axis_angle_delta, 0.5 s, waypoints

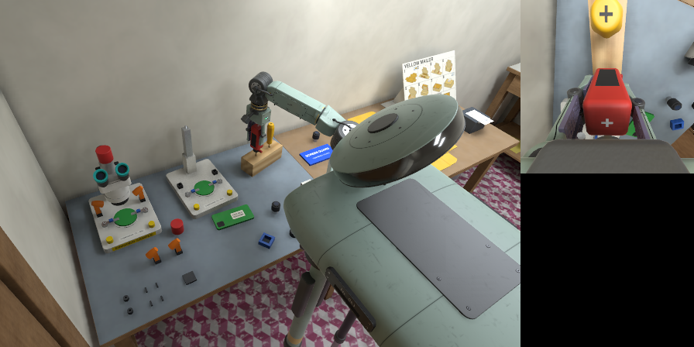R 779 -103 167, 1 1 -100, -96 -28 -1, 42. Base. Camera -162 492 1036, 60 -40 -69, -50 -86 6

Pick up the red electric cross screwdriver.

position: 0.0 0.0 0.0; gripper: 3.2
base: 0.0 0.0 0.0
